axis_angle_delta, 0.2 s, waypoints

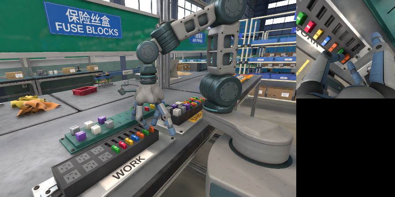R 388 126 76, 0 -1 -100, -5 -100 1, 17, tips 0 -18 157, 101 0 154, 0 18 158, -101 0 154. Base. Camera 69 504 326, 62 -73 -29, -77 -64 -4

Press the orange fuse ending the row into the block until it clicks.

position: 0.0 -1.4 0.8; rotation: 0.85 -0.52 -0.06 0.3; gripper: 2.5; thumb: 0.0 -0.4 0.0; index: 1.6 0.0 -1.0; middle: 0.0 0.3 0.0; ring: -1.6 0.0 -1.0
base: 0.0 0.0 0.0
